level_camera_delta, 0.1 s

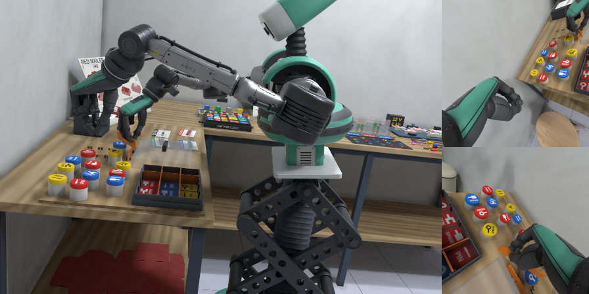R -231 388 1306, -1 100 0, -86 0 -51, 0, tips 15 39 124, 24 52 126, 7 52 125, -10 41 58, -22 40 52. L -229 252 884, -1 100 0, 86 1 -51, 0, tips 16 -42 124, 24 -51 125, 7 -51 125, -10 -41 60, -22 -40 54. Camera 1298, 4 28 96, 99 -13 0

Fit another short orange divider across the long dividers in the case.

R532499478499480499500t502514495i498493497m499492496r500500500l500501499 L500500500t501497499i499502499m499502499r500500499l501500500
